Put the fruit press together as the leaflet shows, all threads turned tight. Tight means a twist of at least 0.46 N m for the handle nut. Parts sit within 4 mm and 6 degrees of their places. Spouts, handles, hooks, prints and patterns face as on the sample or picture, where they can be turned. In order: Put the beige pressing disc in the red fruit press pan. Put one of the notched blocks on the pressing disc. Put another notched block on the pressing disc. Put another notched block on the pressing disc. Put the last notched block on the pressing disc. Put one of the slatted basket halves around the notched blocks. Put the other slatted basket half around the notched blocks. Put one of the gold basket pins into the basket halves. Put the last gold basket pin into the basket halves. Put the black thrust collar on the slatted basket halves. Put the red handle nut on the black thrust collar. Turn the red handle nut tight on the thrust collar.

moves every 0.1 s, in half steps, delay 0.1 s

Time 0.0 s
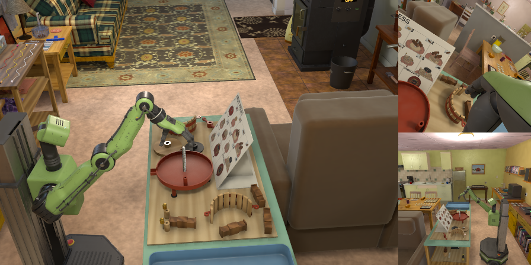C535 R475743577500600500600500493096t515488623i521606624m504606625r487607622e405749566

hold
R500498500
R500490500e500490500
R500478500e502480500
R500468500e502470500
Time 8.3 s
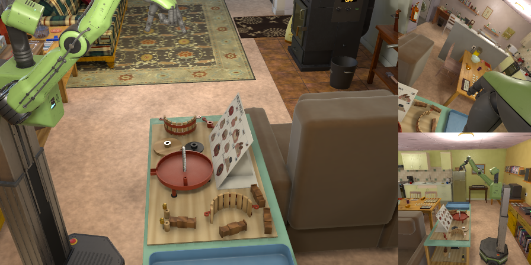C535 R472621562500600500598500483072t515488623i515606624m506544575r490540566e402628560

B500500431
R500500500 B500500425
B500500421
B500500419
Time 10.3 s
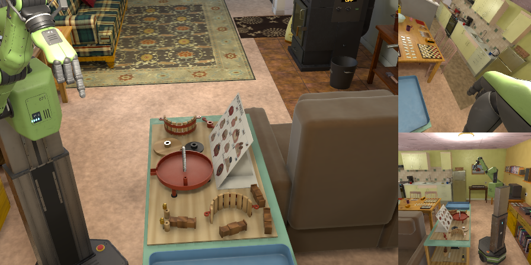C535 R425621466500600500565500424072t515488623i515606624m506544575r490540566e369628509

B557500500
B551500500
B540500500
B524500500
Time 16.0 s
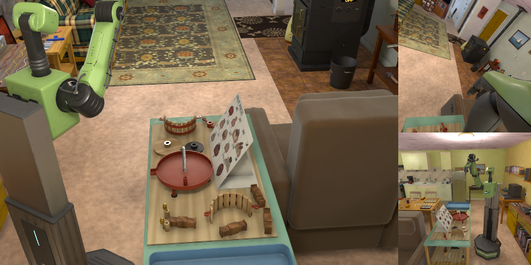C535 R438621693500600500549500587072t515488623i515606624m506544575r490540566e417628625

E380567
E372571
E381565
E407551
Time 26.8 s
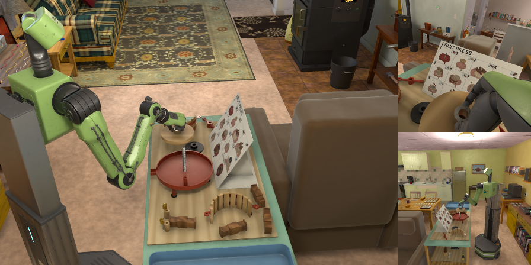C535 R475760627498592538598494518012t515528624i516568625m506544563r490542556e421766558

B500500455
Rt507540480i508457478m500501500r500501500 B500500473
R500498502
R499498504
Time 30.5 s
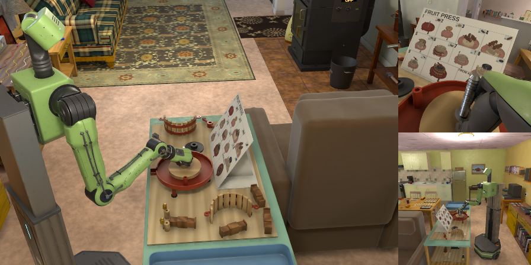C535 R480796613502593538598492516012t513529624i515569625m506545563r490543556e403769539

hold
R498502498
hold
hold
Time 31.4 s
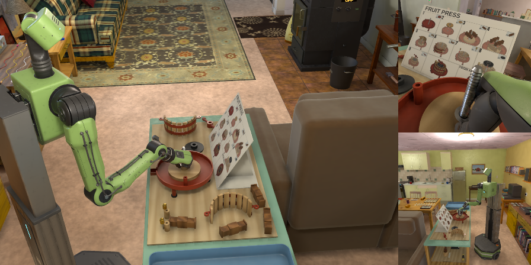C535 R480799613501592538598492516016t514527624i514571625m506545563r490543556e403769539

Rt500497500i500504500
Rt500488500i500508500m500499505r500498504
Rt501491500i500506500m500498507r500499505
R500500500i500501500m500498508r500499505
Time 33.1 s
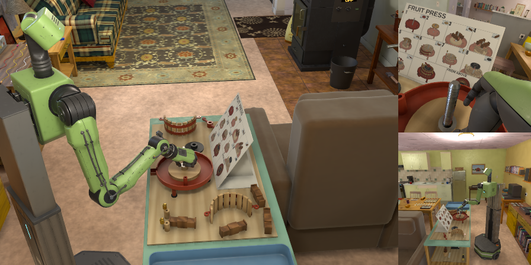C535 R485792606502593535600497504029t514516624i515577625m506544574r490540566e408768536

R553502429494536509500
R553500431495536507500
R553498431495536505500
R553500431495536505500
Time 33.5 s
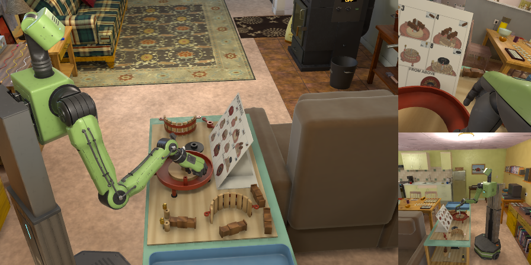C535 R496793592504595531598503479029t514516624i515577625m506544574r490540566e419764528

R551500429495536503500
R549498430496538501500
R545498429496538501500
R543498429496538499500
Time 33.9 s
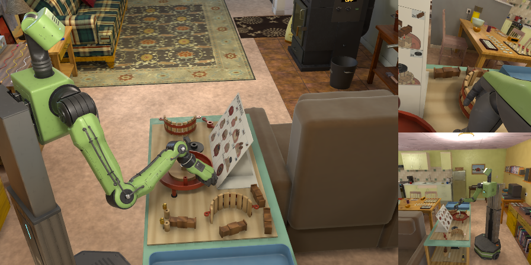C535 R507793575511596526587504450029t514516624i515577625m506544574r490540566e429758522

R539500428496536499500
R537502426496536497500
R535504425496536497500
R531506425496538497500
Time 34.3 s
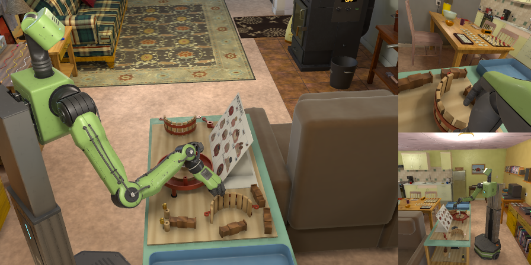C535 R515794560518596521571502429029t514516624i515577625m506544574r490540566e434753517

R527508424496538497500
R522512423496538497500
R516520420496536497500
R512526419496534497500
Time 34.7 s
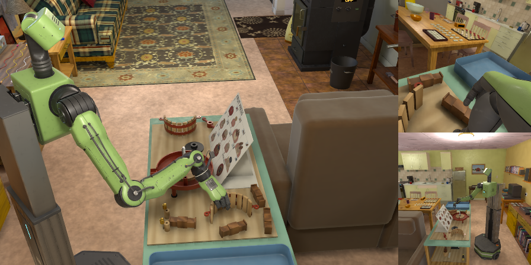C535 R521797544524596513549499413029t514516624i515577625m506544574r490540566e437750514

R506532430498530498500
R502532447498522500500
R500520471498512500500
R498506489
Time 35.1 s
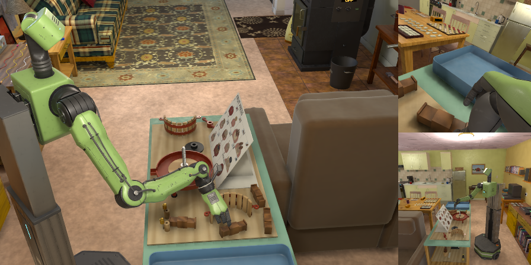C535 R522803533526596508535498406029t514516624i515577625m506544574r490540566e438749513

hold
hold
R500500500500500500500
hold
R502508502
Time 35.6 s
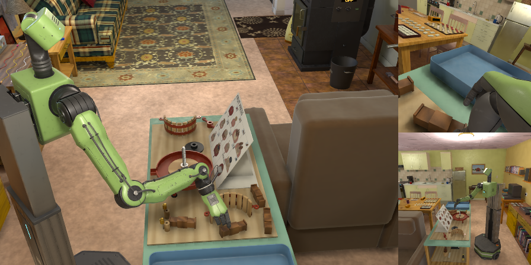C535 R521803532527596508534498406029t514516624i515577625m506544574r490540566e437748512

R502524502504498503500
R502536500504498503500
R502538500504498503500
R502532500504500503500
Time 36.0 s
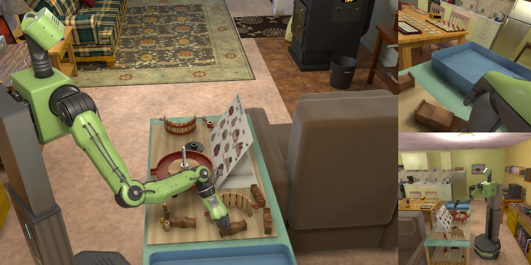C535 R522808532525596510535500406029t514516624i515577625m506544574r490540566e437750515

R500528500504500501500
R500524500504500501500
R498520500
R500514500
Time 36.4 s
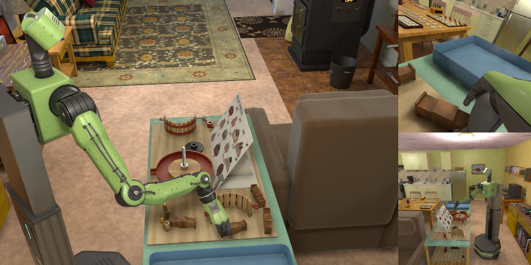C535 R522814532524596512535503406029t514516624i515577625m506544574r490540566e437751516

hold
R500502500500500500500
hold
Rt501505500i500496500
hold
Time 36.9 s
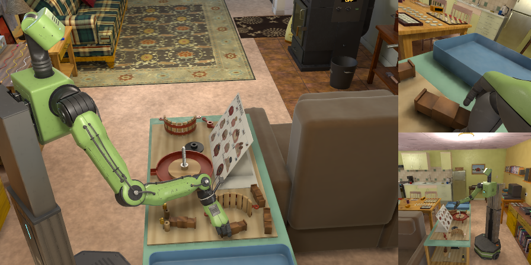C535 R522816532524596513535504406029t514516624i515577625m506544574r490540566e437751517

Ri500496500
Rt500503500i500496500
Rt500503500i500496500
Ri500496500
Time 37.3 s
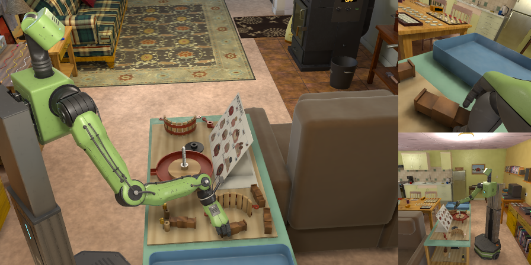C535 R522816532524596513535504406021t515522624i515572625m506544574r490540566e437751517

Rt500503500i500496500
Rt500503500i500496500
Rt500503500i500496500
Rt500503500i500496500
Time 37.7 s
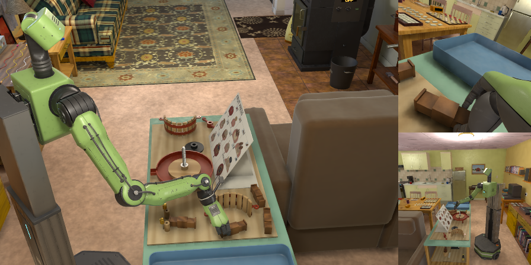C535 R522816532524596513535504406016t515524624i515568625m506544574r490540566e437751517

Rt500500501i500498500
Rt501515496i502485495m500500499r500500499
Rt503532488i505470487m500500497r500500497
Rt505543479i507460478
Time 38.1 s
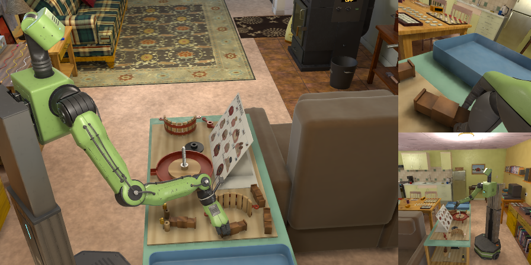C535 R522816532524596513535504406012t515527624i516564625m506544574r490540566e437751517

Ri508461478m500500497r500500497
Rt505542479i508459477m500500497r500500497
Rm500500497
Rm500500497r500500497
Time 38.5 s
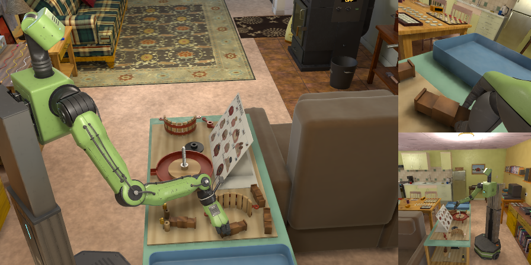C535 R522816532524596513535504406010t515529624i516565625m507544569r490540561e437751517

hold
R500494502m500500497r500501497
R500484502498500500500
R500468502496500497500m500500497r500501498
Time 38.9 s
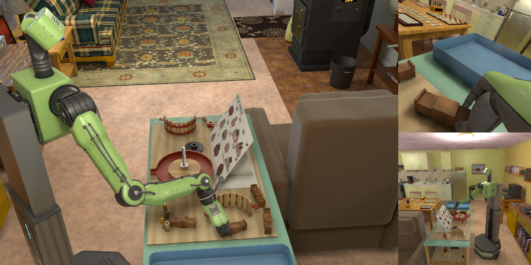C535 R522814532524596512535503406010t515529624i516565625m507544566r490541558e437751517

R500454502495500497500
R498442512492494498500m500501498r500501499
R496428528490482500500
R493426545491472502500
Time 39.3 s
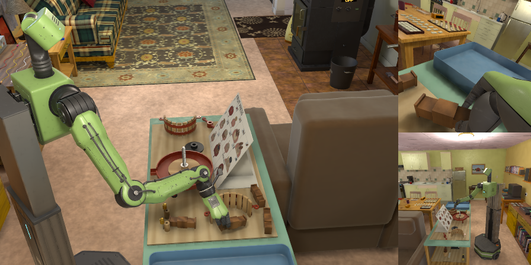C535 R522803535524597509540498408010t514529624i516565625m507545563r490542557e437749513

R487434556491468502500
R479446565493466505500
R473456566495464507500
R468466569497464505500
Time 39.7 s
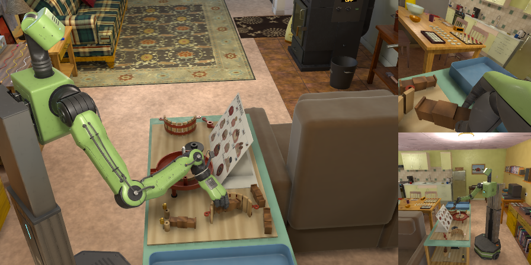C535 R518791546520598509558495419010t514529624i516565625m507545563r490542556e437748512

R466474569499464506500
R464478570499464506500
R463482572501462506500
R461486574501462504500
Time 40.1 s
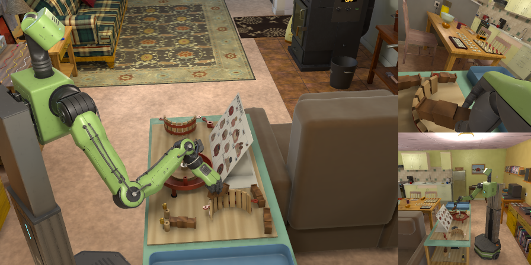C535 R510785561512599512580497440010t514529624i516565625m507545563r490542556e434752516

R460490576503464505500
R460492576505464503500
R460494578505464503500
R460496580506464501500t507540480i508458477r500501499
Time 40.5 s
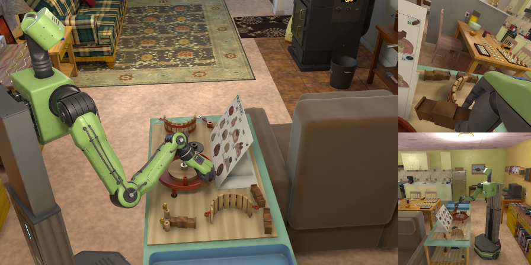C535 R502784575507598516592500460010t514529624i516565625m507545563r490542556e431756521

R463496582506464501500
R463498582506464499500
R465502585509464498500
R467508581509466498500
